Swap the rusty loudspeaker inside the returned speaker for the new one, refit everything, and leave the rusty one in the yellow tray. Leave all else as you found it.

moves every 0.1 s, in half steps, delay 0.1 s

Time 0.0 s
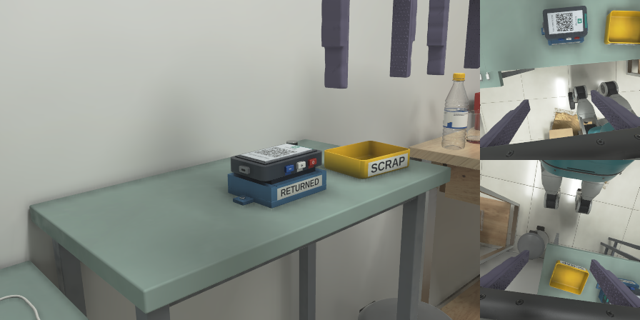C515 R585519455500600500428500431128e648465493 L535516396500600500572500569128e541454322

hold
B500500503
B500500512
B500500524
L499500498 B500500537
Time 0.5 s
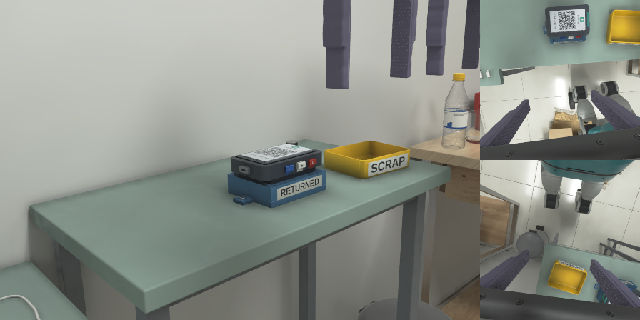C515 R582519453500600500430500428128e644465493 L534516393500600500570500572128e543454318

R499500498 B500500548
L499500498 B500500557
R499500498 B500500564
B500500570
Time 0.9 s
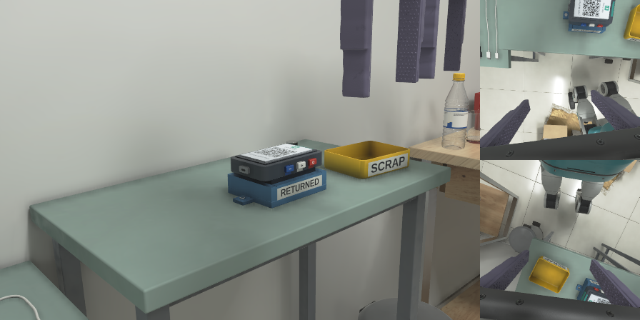C515 R573519443500600500441500419128e632465492 L534516377500600500559500581128e551454307

L501500497 B500500574
B500500576
B500500577
B500500575
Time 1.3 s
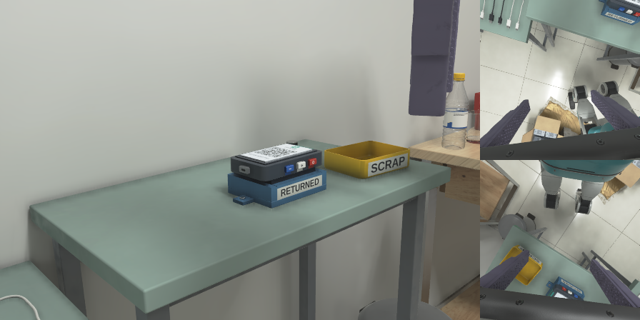C515 R560519423500600500463500407128e602465484 L539516349500600500537500593128e576455283

B500500571
B500500564
B500500557
L499500503 B500500548
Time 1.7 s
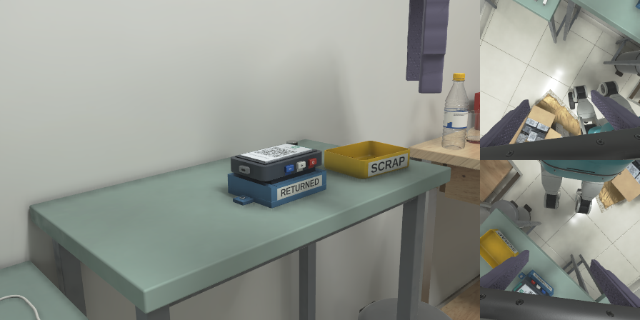C515 R554519406500600500483500402128e583465474 L548516329500600500517500598128e597455272

B500500537
B500500526
B500500514
R499500503 L499500503 B504500504
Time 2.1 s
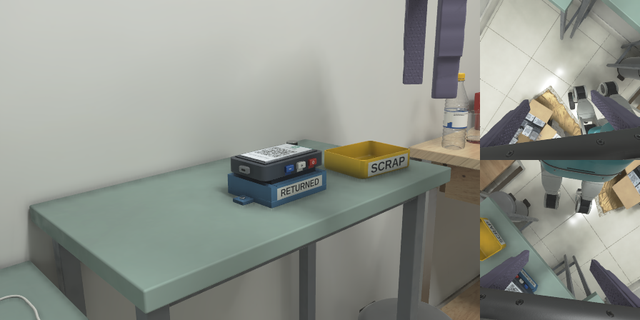C515 R552519398500600500491500400128e575465468 L553516321500600500509500600128e607455268

B517500499
B533500499
B545500500
B549500501
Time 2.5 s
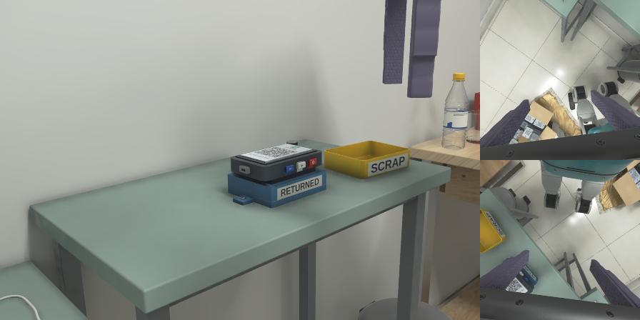C515 R543519399500600500491500400128e568465469 L544516322500600500509500600128e599454269

B545500501
B534500500
B517500500
B504500495
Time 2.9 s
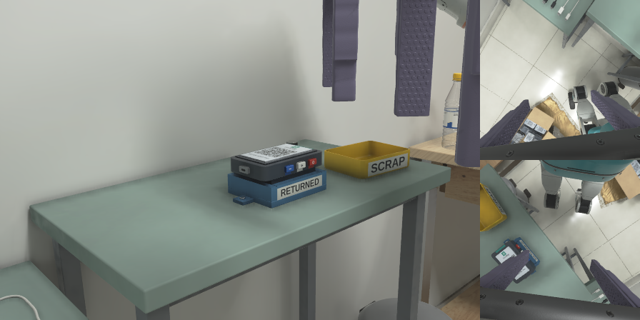C515 R525519401500600500491500400128e549465471 L525516324500600500509500600128e580454271

B498500484
B498500469
B499500455
R499500503 B500500443
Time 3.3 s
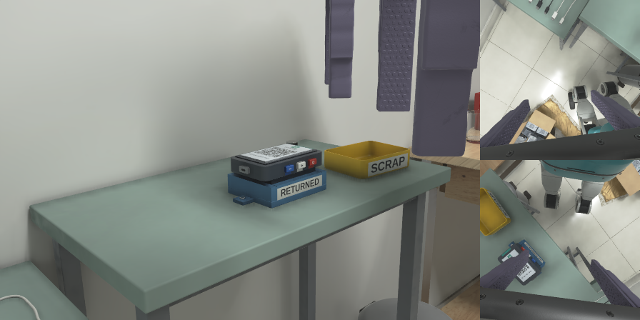C515 R527519407500600500485500401128e553465474 L522516330500600500515500599128e574454273

L499500503 B501500435
R501500502 B501500430
B500500428
B500500429
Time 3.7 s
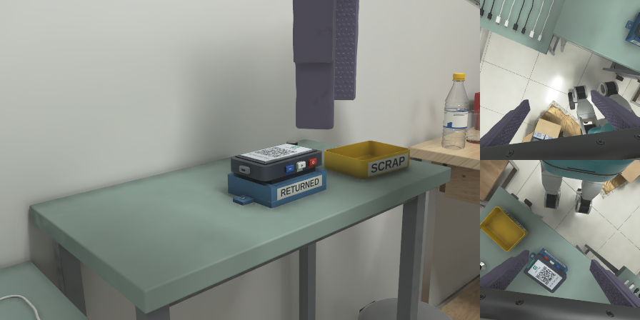C515 R534519427500600500463500407128e576465488 L512516353500600500537500593128e548454287

B500500434
B500500443
B500500454
L501498497 B500500467
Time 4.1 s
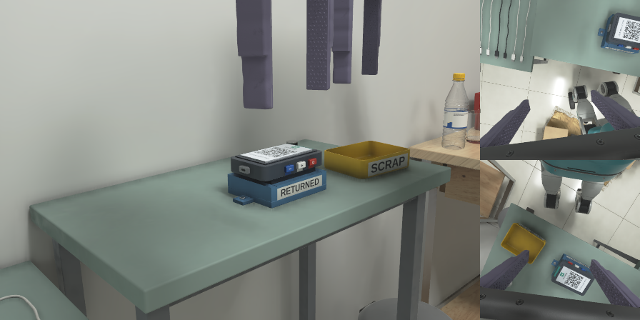C515 R541519440500600500448500415128e591465493 L508516371500600500552500585128e535454298

R499500498 B500500481
L499500498
hold
R499500498 L499500498
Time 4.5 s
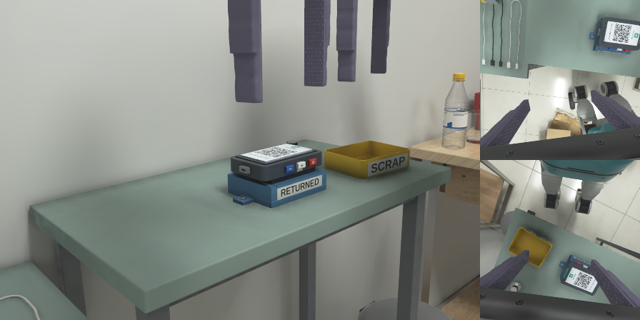C515 R544519443500600500444500417128e598465494 L508516376500600500556500583128e529454304

hold
hold
hold
R500510500e500510500 L500510500e500510500
R500526500e500526500 L500526500e500526500
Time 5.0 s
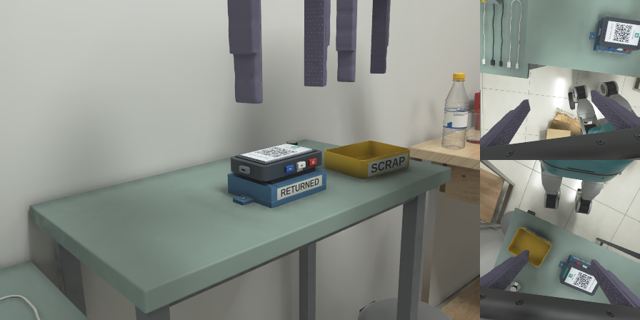C515 R544519443500600500444500417128e598465494 L508516375500600500556500583128e529454304

R500540500e500538500 L500538500e500538500
R500542500e500542500 L500542500e500542500
R500534500e500538500 L500536500e500538500
R500520500e500522500 L500520500e500522500
